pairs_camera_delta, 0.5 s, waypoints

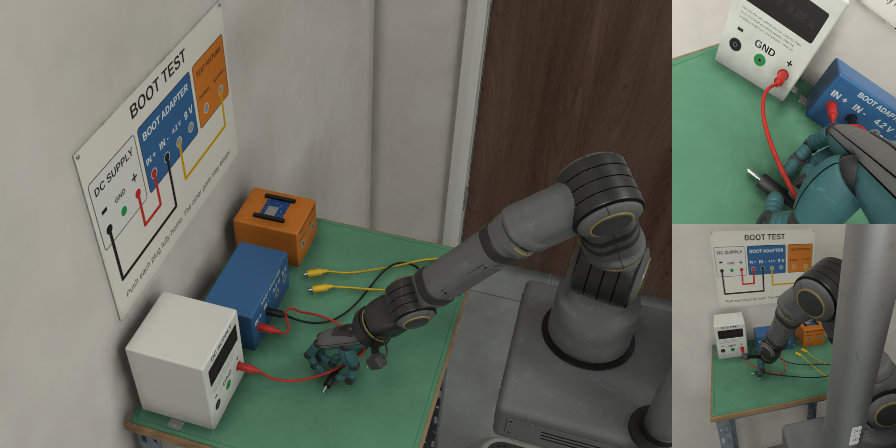R -9 245 1298, -9 86 51, -88 -31 36, 10, tips 15 23 91, 15 55 91, 5 36 62. Base. Camera 1061, -1 -74 -67

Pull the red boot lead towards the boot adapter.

position x=+0 y=+7 z=+5 grip=-4 thumb thumb_x=+0 thumb_y=+3 thumb_z=+0 index index_x=+1 index_y=-4 index_z=+0 middle middle_x=+0 middle_y=+0 middle_z=+1
